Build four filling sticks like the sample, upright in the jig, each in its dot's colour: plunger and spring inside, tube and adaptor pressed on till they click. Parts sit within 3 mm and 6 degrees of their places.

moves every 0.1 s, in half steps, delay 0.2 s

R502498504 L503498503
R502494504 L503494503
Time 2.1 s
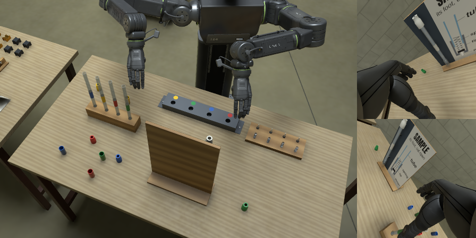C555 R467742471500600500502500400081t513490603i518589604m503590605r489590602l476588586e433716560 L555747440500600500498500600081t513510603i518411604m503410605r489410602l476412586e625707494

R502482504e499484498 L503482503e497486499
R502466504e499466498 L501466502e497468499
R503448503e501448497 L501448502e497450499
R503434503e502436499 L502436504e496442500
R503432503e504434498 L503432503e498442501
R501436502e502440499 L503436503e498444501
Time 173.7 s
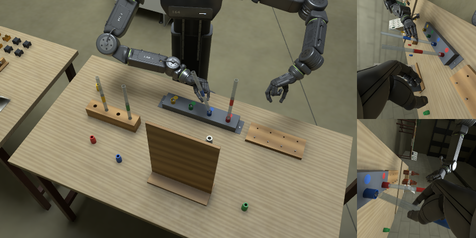C555 R531786479526548416595470512004t513528605i513551606m505537556r492535550l482534546e427754530 L600765460492584446599500486028t513481605i520440605m505440606r492466556l482467550e643722550

R496508500
R498508501
R501504502
R504502502
R506502503
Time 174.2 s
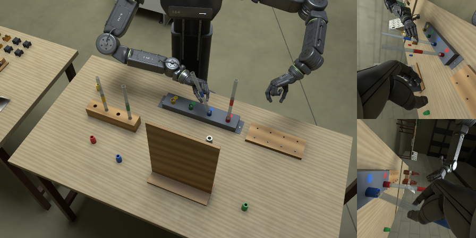C555 R530787478526548416595470512004t513528605i513551606m505537556r492535550l482534546e426755531 L600765460492584446599500486028t513481605i520440605m505440606r492466556l482467550e643722550

R504504502
R501506502
R498506501
R497508502
hold
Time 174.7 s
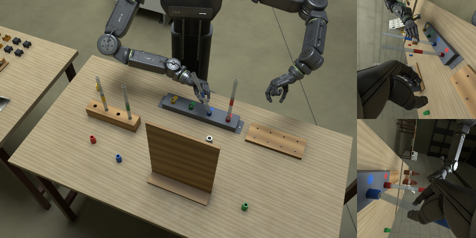C555 R531788478525548416595470512004t513528605i513551606m505537556r492535550l482534546e428756531 L600765460492584446599500486028t513481605i520440605m505440606r492466556l482467550e643722550

hold
hold
hold
R502498503499500503500t500512496i502487496l500500499
R506498503499500510500t501518493i504481493m500500499r500501499l500501499
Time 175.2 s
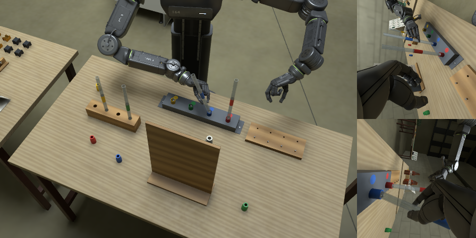C555 R531789478526548416595470512004t513528605i513551606m505537556r492535550l482534546e428757532 L600765460492584446599500486028t513481605i520440605m505440606r492466556l482467550e643722550

R512496505497500515500t501520492i504480492m500500498r500501498l500501498
R514496504498500520500
R514498504497500523500t500519493m500500498r500501498
R514500504497500523500t501520492i492481491l500500499
R512500505497500523500
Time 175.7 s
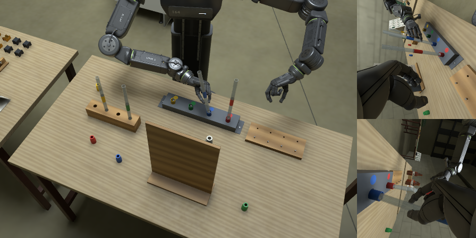C555 R533789479522548415596476512002t514528605i525549606m505537555r492536549l482535544e430754527 L600765460492584446599500486028t513481605i520440605m505440606r492466556l482467550e643722550

R512500505497500523500t503521492
R515500505497500523500t506520492i502482492
R516500504497500523500
R514500504498500520500e534466466
R509504504499500514500e525478479
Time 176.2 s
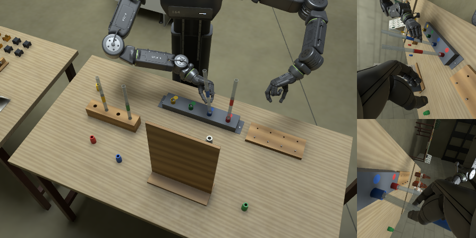C555 R535789479516549414599490512003t512528605i513550605m505537553r492536547l482535543e435748520 L600764460492584446599500486028t513481605i520440605m505440606r492466556l482467550e643722550

R504508502e515492489
R499514503e507506500
R498514504e504508502
R498514504t504519493i500480492m500501499e504508502
R499514503
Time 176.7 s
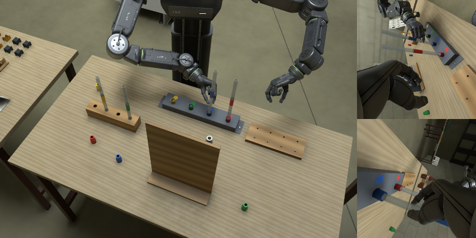C555 R538790479510550414599501512003t514529604i517551606m505537553r492536547l482535543e439744516 L600765460492584446599500486028t513481605i520440605m505440606r492466556l482467550e643722550

R499512503
Rt507519493i504481493
hold
hold
Ri496478490
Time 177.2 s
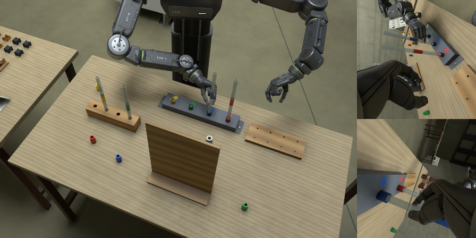C555 R538793479510549414599501512003t511529604i513551606m505538552r492536547l482535543e440746517 L600764460492584446599500486028t513481605i520440605m505440606r492466556l482467550e643722550

hold
Rt507516494i496479490
Rt504506499i502492498
R498500504t501500500i508501501
Rt501500500i509502501
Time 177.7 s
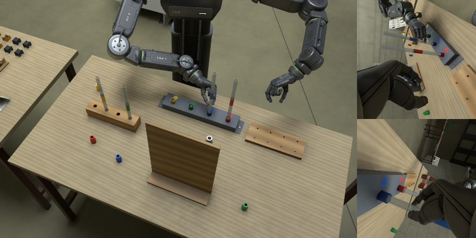C555 R538793479510550414599501512004t512528605i514550606m505538552r492536547l482535543e440746517 L600765460492584446599500486028t513481605i520440605m505440606r492466556l482467550e643722550

Rt501499500i505502500
Rt501498499i502502499
R498500504t501496499i499505499m500499502r500500501l500500501
R497498518t500491499i496509499m500499506r500497503l501498502
R492498537t500489500i495511500m500498506r500499503l500499504
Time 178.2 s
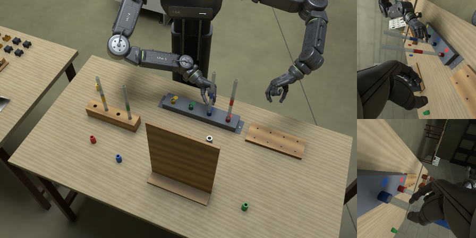C555 R538793479510550414599501512007t512525605i523553606m505538552r492536547l482535543e439746517 L600765460492584446599500486028t513481605i520440605m505440606r492466556l482467550e643722550

R477500555499510498500i494508500m500499506r500499506l500499503
R457502562499522498500i494504500m500500505r500499504
R426504548499532498500r500499504l500500501e459528540
R398506524500536500500i497500500l500500501
R378508501500536500500
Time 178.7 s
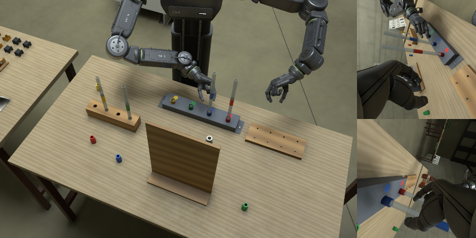C555 R536793485508550414599501510023t512515604i517564606m505536559r492535552l482533547e437749520 L600765460492584446599500486028t513481605i520440605m505440606r492466556l482467550e643722550

R368510489500536500500l501500503
R364510482498536501500e423488551
R365510479498536501500e428482551
R365508479498538501500e432480551
R365508479500538500500e435478552
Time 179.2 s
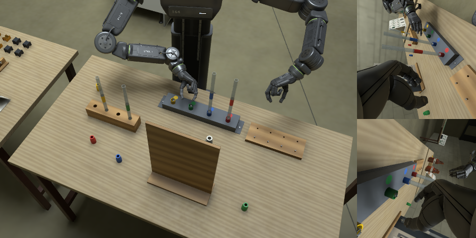C555 R511795488485550415599500483024t512514604i513564606m505537562r492534555l482533550e423751530 L600765460492584446599500486028t513481605i520440605m505440606r492466556l482467550e643722550

R365510479500538500500e440476551
R365510479500536500500e446474550
R365510479498536501500e450474550
R367508478498536501500e457474546
R375508471500538500500e467478535
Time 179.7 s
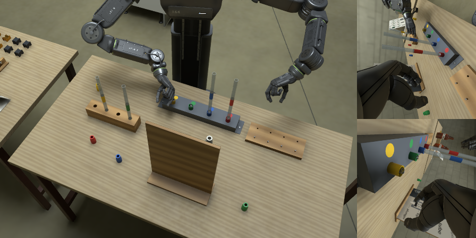C555 R483797483464550421591501459024t512514604i513564606m505537562r492534555l482533550e409746541 L600765460492584446599500486028t513481605i520440605m505440606r492466556l482467550e643722550

R387506464500536500500e476480523
R409504463500532500500e489486509
R432500463498526501500
R460498475
hold
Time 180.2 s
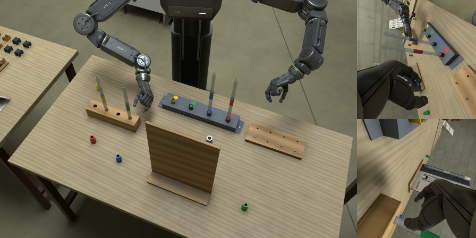C555 R458799477446550433578501438024t512514604i513564606m505537562r492534555l482533550e402741548 L600764460492584446599500486028t513481605i520440605m505440606r492466556l482467550e643722550

R492500498500504500500
L499498503
R499500503
hold
R497500499t500505500i500494500
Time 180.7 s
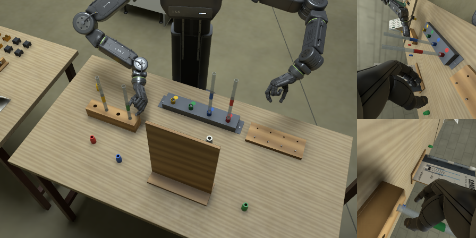C555 R452799474441550437573500432024t512514604i513564606m505537562r492534555l482533550e402741548 L600765460492584446599500486028t513481605i520440605m505440606r492466556l482467550e643722550

R491502492
R484504484t500505500i500494499
R479502480t500504500i500493499
R483500482t500504500i500494500
Rt500504500i500496500
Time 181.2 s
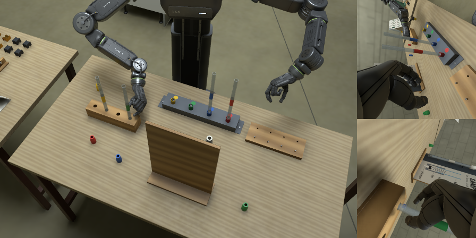C555 R451800472441550437573500432017t513518604i513558605m505537562r492534555l482533550e402740548 L600765460492584446599500486028t513481605i520440605m505440606r492466556l482467550e643722550

R495500496t500504500i500496500
Rt500504500i500495500
Rt500504500
Rt500504500i501495500
Rt500501500i500498500
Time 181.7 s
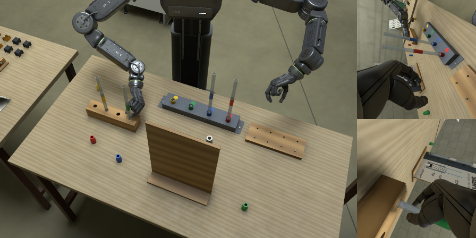C555 R449800470441550437573500432008t513523605i513552605m505537562r492534555l482533550e402740547 L600765460492584446599500486028t513481605i520440605m505440606r492466556l482467550e643722550

Rt500505499i501494498m500500499r500500499l500500499
R499490503t501506498i501493497m500500497r500500498l500500498
R499472503t501508498i501492498
R499450503i501493498m500500497r500500497l500500498
R499432503m500500497l500500498
R500422504499496498500r500500498
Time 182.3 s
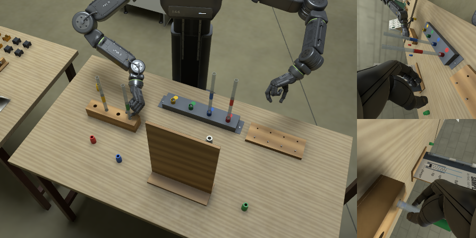C555 R449799470441550437573500432005t513525605i513549605m505537560r492534554l482533549e402739548 L600765460492584446599500486028t513481605i520440605m505440606r492466556l482467550e643722550

R506416506498490497500m500500498r500501498l500500498e478454513
R518420511496484493500
R540436516495478491500
R565456525496474489500
R587476530495470487500
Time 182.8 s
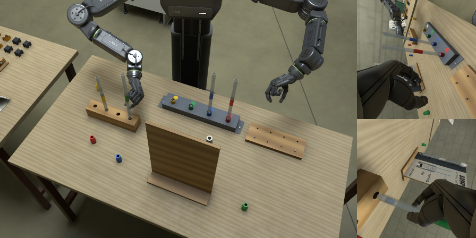C555 R450785470443550435575499434005t513525605i513549606m505537557r492534551l482533546e398732550 L600765460492584446599500486028t513481605i520440605m505440606r492466556l482467550e643722550

R602488536495470487500
R607496537495470487500
R611498540495470487500e526530469
R613498539495470487500e530532464
R614500540495468487500e533532462
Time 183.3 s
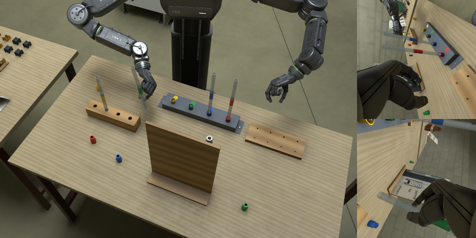C555 R468778476462552423587490451005t513525605i513549606m505537556r492535550l482533545e399733549 L600765460492584446599500486028t513481605i520440605m505440606r492466556l482467550e643722550

R613500539495468487500e538534462
R611500540495468487500
R607500537495470487500
R597508536495470487500
R583520531495470487500
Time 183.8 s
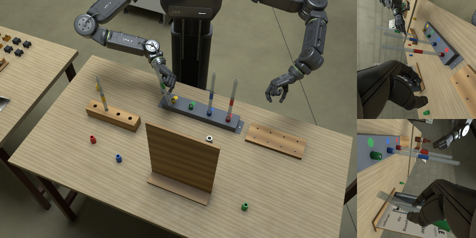C555 R490778482482551416593481469005t513525605i513549606m505537556r492535550l482533545e406740541 L600765460492584446599500486028t513481605i520440605m505440606r492466556l482467550e643722550

R560532523495472487500
R537540516496476489500e513526506
R517536509498482492500
R506524506
R501512502499496498500
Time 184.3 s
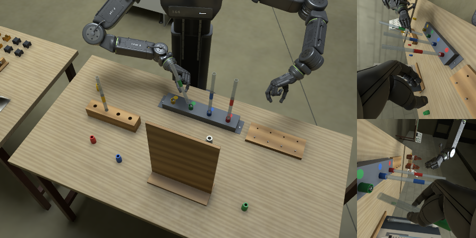C555 R509782488506548413595471491005t513525605i513549606m505537556r492535550l482533545e412748539 L600765460492584446599500486028t513481605i520440605m505440606r492466556l482467550e643722550

hold
hold
hold
hold
R497500502
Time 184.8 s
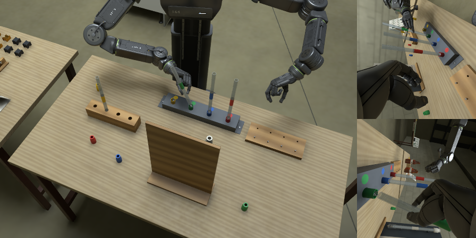C555 R510786488511548413595470495005t513525605i513549606m505537556r492535550l482533545e412749540 L600765460492584446599500486028t513481605i520440605m505440606r492466556l482467550e643722550

R496500500
R495504499
R497508499
R500508500
R503506501
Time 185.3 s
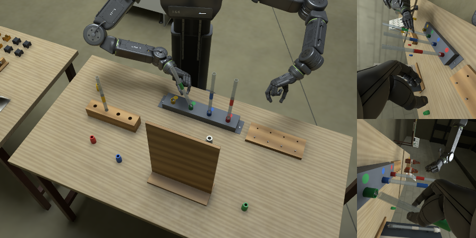C555 R510786488511547413595470495005t513525605i513549606m505537556r492535550l482533545e412749540 L600765460492584446599500486028t513481605i520440605m505440606r492466556l482467550e643722550

R504502502
R505502501
R504502502
R501506502
R498508504
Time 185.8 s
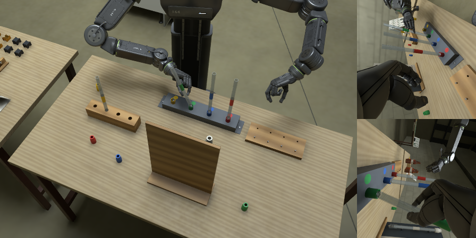C555 R511787488511548413595470495005t513525605i513549606m505537556r492535550l482533545e413750540 L600765460492584446599500486028t513481605i520440605m505440606r492466556l482467550e643722550

R497508502
R497506502
hold
hold
hold
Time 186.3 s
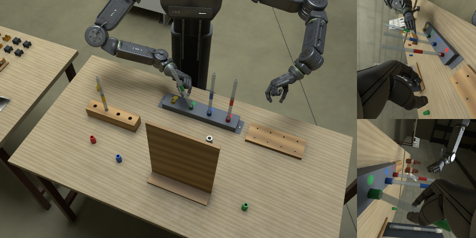C555 R511789488511547413595470495005t513525605i513549606m505537556r492535550l482533545e414751540 L600765460492584446599500486028t513481605i520440605m505440606r492466556l482467550e643722550

hold
hold
R502498503499500503500t501512497i502490497m500500499l500501500
R506498503501500509500t501518494i503484493r499501499l500501499
R511498503500500516500t501519493i503482492m500500498r499501498
R514498501500500521500t501519493i503481492m500500498l500501498
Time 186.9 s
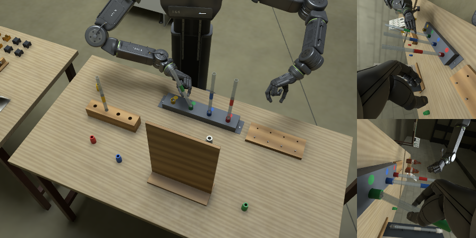C555 R511789488510547413595470495005t513525605i513549606m505537556r492535550l482534545e414751540 L600765460492584446599500486028t513481605i520440605m505440606r492466556l482467550e643722550

R514498501501500522500m500500498r500501498
R514498501501500522500m500501498
R514498504501500522500
R515498503500500523500
R515500503500500523500t502518494
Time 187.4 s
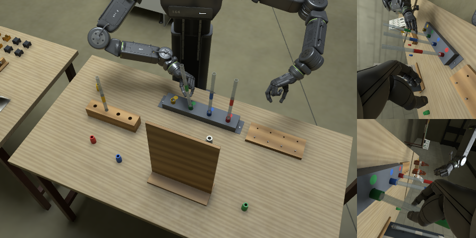C555 R514789488503549413599484495004t513527604i515549606m505538553r491536547l482535543e417749534 L600765460492584446599500486028t513481605i520440605m505440606r492466556l482467550e643722550

R515500503500500521500
R515500503500500521500e532484463
R511502503501500518500
R506506503
R501510502
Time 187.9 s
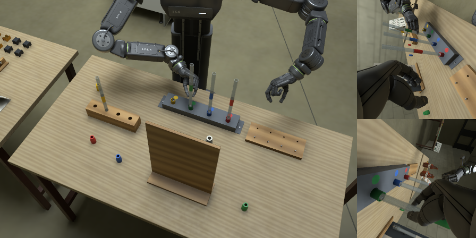C555 R517789488497549413600498495004t513527604i515549606m505538553r491536547l482535543e423747528 L600765460492584446599500486028t513481605i520440605m505440606r492466556l482467550e643722550

R499514503
R499514503
R499514503
R498514501
hold
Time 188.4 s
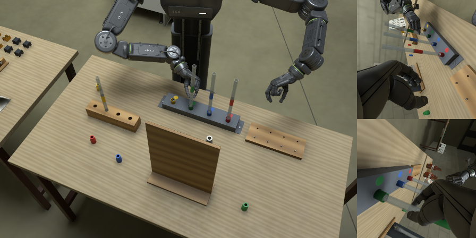C555 R518792488494549413600503495004t513527604i515549606m505538553r491536547l482535543e425747525 L600765460492584446599500486028t513481605i520440605m505440606r492466556l482467550e643722550

R497508502t504518494
R497506502501500502500
hold
hold
Rt506519493
Rt503510498i501490497
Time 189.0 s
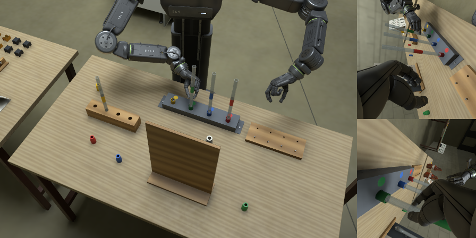C555 R518793488494549413600503495004t512527604i514549606m505538553r491536547l482535543e426748526 L600765460492584446599500486028t513481605i520440605m505440606r492466556l482467550e643722550

R498504504t499500500i500499500
Rt500499500i500501500
Rt501499500i500501500
Rt501498500i500502500
Rt501498500i500503500
R498498513t501492499i499510499m500498503r500498502l500500501
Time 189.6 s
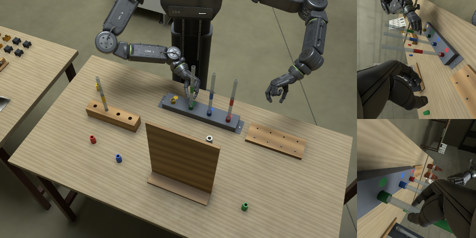C555 R518793488494549413600504495007t511524605i514551606m505538553r491536547l482535543e426748526 L600765460492584446599500486028t513481605i520440605m505440606r492466556l482467550e643722550

R501498530t501489499i499513499m500499503r500498503l500498504
R493500548499504498500t501492500m500499506r500498504l500499503
R480500560499514498500m500499506r500499505l501498503
R453504555499524498500m500500505l501499503e482526536
R420504537499530498500m500500504r500500503l501499503e461512544
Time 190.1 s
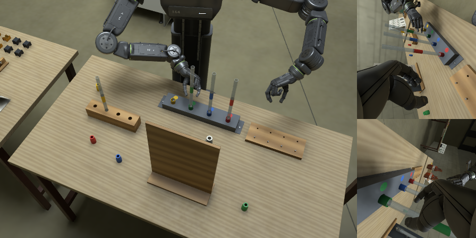C555 R518793491493549413600504494023t512515604i513563605m505537556r492534550l481534546e426749527 L600765460492584446599500486028t513481605i520440605m505440606r492466556l482467550e643722550

R393508516499532498500e441494550
R376510498500534500500r500500501e429482557
R370508488500534500500r500500501e428472558
R368508484500534500500e431466561
R368508484497532499500e434462562
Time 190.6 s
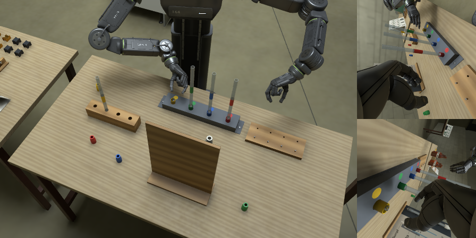C555 R502795498478549416597502476024t512514605i513565605m505536562r492534555l482532549e417751536 L600765460492584446599500486028t513481605i520440605m505440606r492466556l482467550e643722550

R368508484497532499500e440460560
R366508485497534499500e445460557
R365508483500534500500
R367508482500534500500
R367508482500532500500
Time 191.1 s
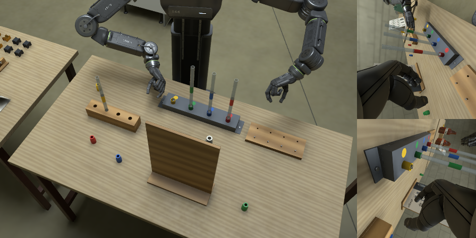C555 R472797494458549424588501452024t512514605i513565605m505536562r492534555l482532550e403743549 L600765460492584446599500486028t513481605i520440605m505440606r492466556l482467550e643722550

R367508482499532498500
R367508482499532498500
R374508478499534498500e480466530
R384506475500534500500
R401504469500530500500
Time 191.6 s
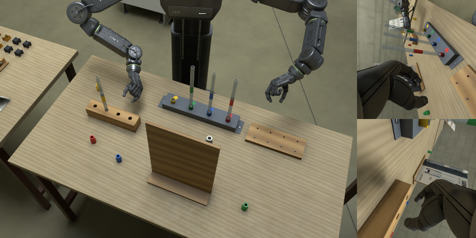C555 R447798491443550434576501435024t512514605i513565605m505536562r492534555l482532550e395735560 L600764460492584446599500486028t513481605i520440605m505440606r492466556l482467550e643722550

R422502469500526500500
R449500476500518500500
R472498488
hold
R496498500498502501500
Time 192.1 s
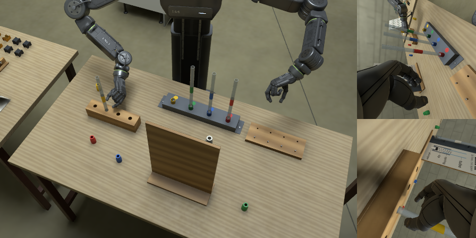C555 R426799485431550447561501421024t512514605i513565605m505536562r492534555l482532550e393731563 L600765460492584446599500486028t513481605i520440605m505440606r492466556l482467550e643722550

hold
hold
R493502495t500503500i500498500
R486504487t500505500i500496500
R478504483t500505500i500496500
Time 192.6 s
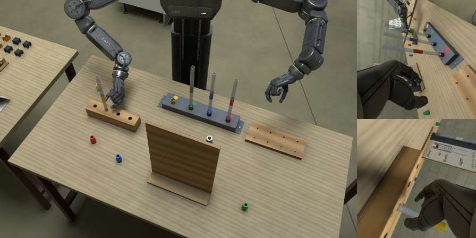C555 R425799485430549448560500420024t512514605i513565605m505536562r492534555l482532550e393731562 L600764460492584446599500486028t513481605i520440605m505440606r492466556l482467550e643722550

R479502484t500505500i500496500
R485500490t500505500i500496500
Rt500504500i500496500
Rt500505500i500496500
Rt500505500i500496500
